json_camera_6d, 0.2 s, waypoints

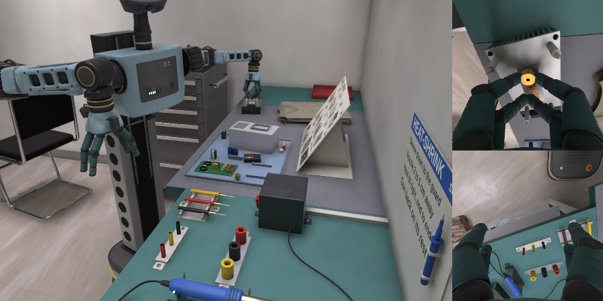R -295 22 882, 2 91 42, 60 -35 72, 112, tips 19 -66 131, 19 66 131, -19 66 131, -19 -66 131. L 143 -307 1937, -6 97 22, 93 13 -34, 13, tips 19 15 129, 19 -14 131, -19 -5 130, -19 5 130. Base. Camera 602, -2 -91 -42
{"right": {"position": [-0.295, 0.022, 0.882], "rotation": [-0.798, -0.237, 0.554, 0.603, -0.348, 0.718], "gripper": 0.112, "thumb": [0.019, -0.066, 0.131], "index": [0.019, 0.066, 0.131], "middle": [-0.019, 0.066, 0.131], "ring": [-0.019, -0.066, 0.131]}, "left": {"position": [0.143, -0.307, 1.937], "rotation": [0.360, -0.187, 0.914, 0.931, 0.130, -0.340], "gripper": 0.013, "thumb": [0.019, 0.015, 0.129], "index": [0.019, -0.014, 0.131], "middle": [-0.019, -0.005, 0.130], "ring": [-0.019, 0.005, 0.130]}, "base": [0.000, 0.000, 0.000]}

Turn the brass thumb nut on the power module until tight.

{"right": {"position": [-0.295, 0.022, 0.882], "rotation": [-0.798, -0.239, 0.554, 0.603, -0.347, 0.719], "gripper": 0.112, "thumb": [0.019, -0.066, 0.131], "index": [0.019, 0.066, 0.131], "middle": [-0.019, 0.066, 0.131], "ring": [-0.019, -0.066, 0.131]}, "left": {"position": [0.142, -0.304, 1.938], "rotation": [0.379, -0.179, 0.908, 0.923, 0.138, -0.358], "gripper": 0.000, "thumb": [0.018, -0.012, 0.114], "index": [0.019, 0.029, 0.098], "middle": [-0.019, 0.034, 0.096], "ring": [-0.019, -0.034, 0.096]}, "base": [0.000, 0.000, 0.000]}
